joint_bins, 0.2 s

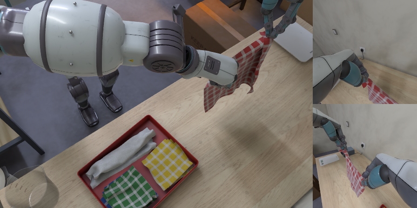R joints 145 20 -113 82 129 -39 21, 800 153 1184, -25 34 -90, 81 59 0, 0, tips 21 53 154, 31 65 156, 3 61 155. L joints 149 62 -105 105 69 -78 100, 801 357 1235, 30 -27 -91, -68 -74 -1, 0, tips 19 -52 152, 28 -63 154, 6 -66 154. Torso joints 430. Base. Camera 1067 -233 1790, -41 29 -87, 58 81 0

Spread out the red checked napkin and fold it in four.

134 124 126 126 126 122 118 0 128 128 128 128 128 128 128 128 128 124 137 129 133 126 144 123 0 128 128 128 128 128 128 128 128 128 128 128 128 128
